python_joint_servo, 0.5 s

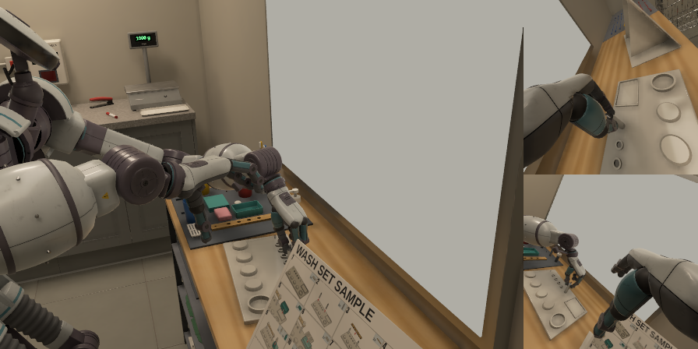R joints 117 102 -83 132 99 -30 -4, 568 -373 349, 39 25 -88, 75 46 47, 119, tips 21 -14 152, 30 130 154, 6 130 155. L joints 81 20 -58 93 57 -68 -1, 749 -119 84, 1 -3 -100, -51 86 -3, 2, tips 22 -42 153, 25 -74 155, 9 -55 87. Torso joints 436. Base. Camera 488 -1261 762, 16 92 -36, 98 -19 -5
right.servo_j([2.038, 1.786, -1.450, 2.299, 1.724, -0.523, -0.076])
right.gripper.move(0.119)
right.move_thumb(0.021, -0.014, 0.152)
right.move_index(0.030, 0.130, 0.154)
right.move_middle(0.006, 0.130, 0.155)
left.servo_j([1.419, 0.348, -1.010, 1.628, 0.987, -1.193, -0.013])
left.gripper.move(0.002)
left.move_thumb(0.022, -0.042, 0.153)
left.move_index(0.025, -0.074, 0.155)
left.move_middle(0.009, -0.055, 0.087)
torso.move(0.436)
base.move(0.000, 0.000, 0.000)

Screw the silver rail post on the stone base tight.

right.servo_j([2.037, 1.782, -1.451, 2.295, 1.724, -0.523, -0.077])
left.servo_j([1.420, 0.346, -1.011, 1.621, 0.990, -1.191, -0.019])
left.gripper.move(0.000)
left.move_thumb(0.019, -0.061, 0.151)
left.move_index(0.032, -0.056, 0.150)
left.move_middle(0.009, -0.055, 0.086)
